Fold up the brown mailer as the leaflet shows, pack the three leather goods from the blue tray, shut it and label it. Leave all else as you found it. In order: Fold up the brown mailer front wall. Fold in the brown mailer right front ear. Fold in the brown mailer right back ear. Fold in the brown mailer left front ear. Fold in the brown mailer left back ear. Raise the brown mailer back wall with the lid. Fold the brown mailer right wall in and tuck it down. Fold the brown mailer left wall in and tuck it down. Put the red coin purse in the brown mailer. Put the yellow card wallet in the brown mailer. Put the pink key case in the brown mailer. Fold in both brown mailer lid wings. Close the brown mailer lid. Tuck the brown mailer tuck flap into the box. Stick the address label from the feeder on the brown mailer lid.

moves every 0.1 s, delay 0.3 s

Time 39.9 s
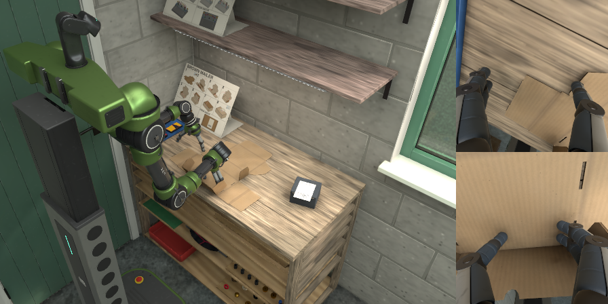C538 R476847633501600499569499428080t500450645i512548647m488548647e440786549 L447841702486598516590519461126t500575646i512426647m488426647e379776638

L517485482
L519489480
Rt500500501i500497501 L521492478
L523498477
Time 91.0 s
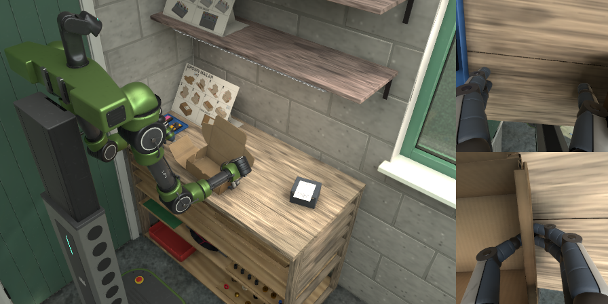C538 R498846627501596527575517436003t500488642i512508645m488508645e445786544 L424842691514598514574499433126t500586640i512426647m488426647e357787621

L529478476491503490500t500493503
L533486473491503489500t500493503
Rt500520490i500475486m500476486 L533494472491503490500t500493503
L523498479494502493500t500494503
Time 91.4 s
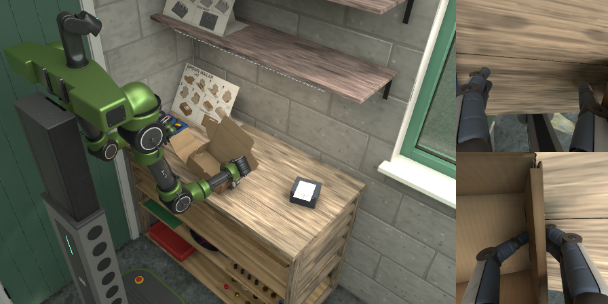C538 R498846627501596527575517436002t500489641i512509646m488508645e445786544 L430833686524597505571486431126t500584641i512426647m488426647e357787622

L512499489
Lt500497502
Rt500518492i500474485m500475486
hold
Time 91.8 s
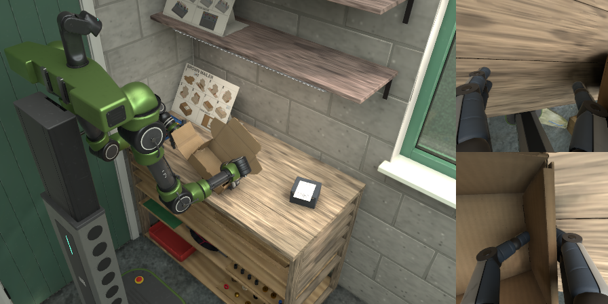C538 R497847627501596527575517436002t500490641i512510646m488509645e445786544 L440831678534594496567472431126t500576645i512426647m488426647e359787622

Lt500501500
L494500504501500501500
L485501511502499503500
L477501517504499505500
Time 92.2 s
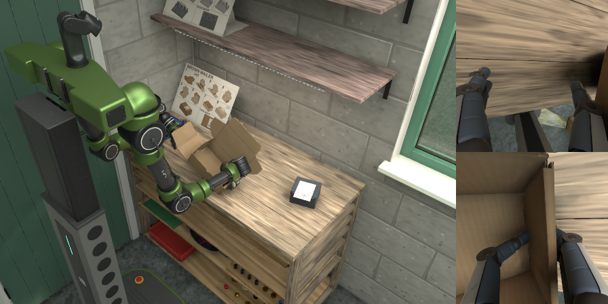C538 R497847627501596527575517436002t500490641i512510646m488508645e445786544 L441831677535594495567471431126t500574646i512426647m488426647e359787622

L473502520505498506500
L472503521506498507500
L472505521507498507500
L472507521508498508500
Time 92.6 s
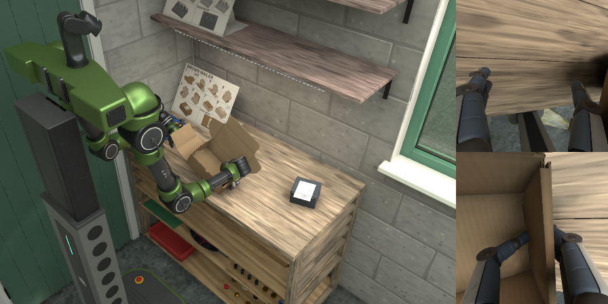C538 R497846627501596527575517436002t500489641i512509646m488508645e445786544 L436831681532595498568476431126t500575646i512426647m488426647e358787622

L473508521508498509500
L473509520509497510500
L474510520510497511500
L474510519511496512500
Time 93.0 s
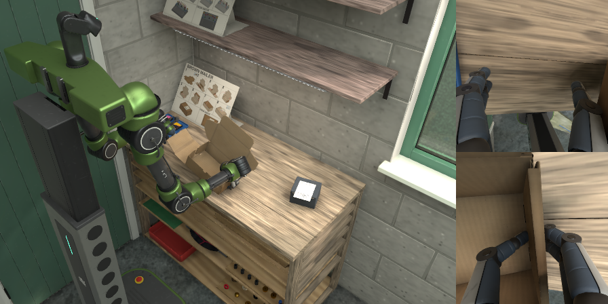C538 R497846627501596527575517436003t500488642i512508646m488508645e445786544 L426833689524597507572487431126t500575646i512426647m488426647e357787623

L475510518511496513500
L476509517510496512500
L477507516510497511500
Rt500523489i500478487 L482505513508498508500
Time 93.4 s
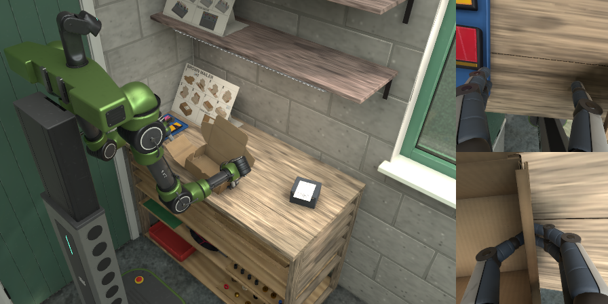C538 R497846628501596527575517437003t500487643i512507645m488507645e445786544 L417837697510598519575505434126t500575646i512426647m488426647e356787623

L489502507
R500502498t500525487i500480488m500479487
L498500500
hold
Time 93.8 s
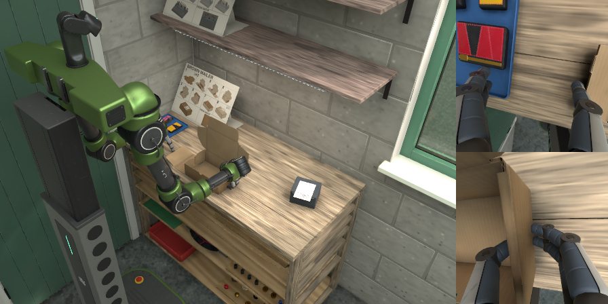C538 R497846627501596527575517437003t500485644i512505644m488506644e445786544 L409840703498596529575521438126t500575646i512426647m488426647e355787622

hold
R497501500497500498500t500513495i500490495m500489495
R494500502494501496500t500501500i500499500m500499500
R491499504493501495500t500498500i500501500m500501500
R489498505492501495500t500497500i500502500m500502500
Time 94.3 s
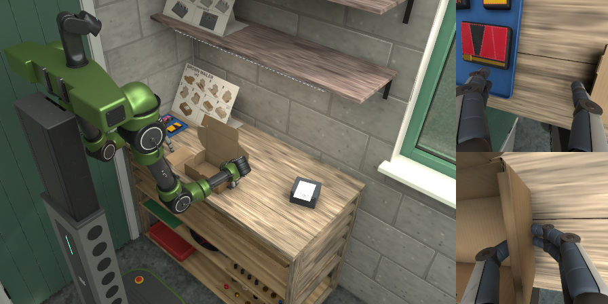C538 R497846627501596527575517437003t500485644i512505644m488505644e445786544 L408840703497595530575522438126t500575646i512426647m488426647e355787621

R488498506492500494500t500496500i500503499m500503499
R489496506492501494500t500491500i500512500m500512500 L499500499
R489496506492501494500t500482501i500525501m500524501 L496504497500498500500
R490497505493501495500t500479501i500532500m500531500 L494508493t500501499
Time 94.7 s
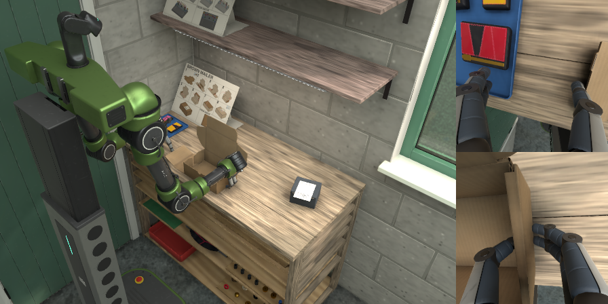C538 R495846628506598520575508435008t500483644i512508645m488508645e444786545 L409840703497595530575522438126t500575646i512426647m488426647e355787621

R493501503495500496500t500485501i500523501m500522501 L497508490500498500500
R496506501t500493501i500510501m500511501 L504503489
R498511500i500501501m500502501 L509492490
R499512500 L510482491
